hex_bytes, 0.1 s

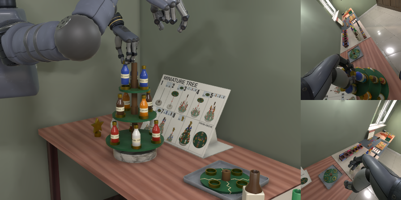R 57 76 1080, 18 90 39, 91 0 -43, 43, tips 14 18 124, 24 75 125, 6 76 125, -10 40 66, -22 39 60. L -95 234 1451, 0 100 0, -77 1 64, 8, tips 15 -33 124, 24 -58 125, 5 -54 125, -10 -42 56, -22 -42 51. Base. Camera 1409, 0 26 97, 100 0 0

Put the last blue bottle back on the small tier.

8008008008008008008E68008008008008008008008008008008008008008008007F380381D84B7E8802FFF800800800800800800800800800800800800800800800800800800
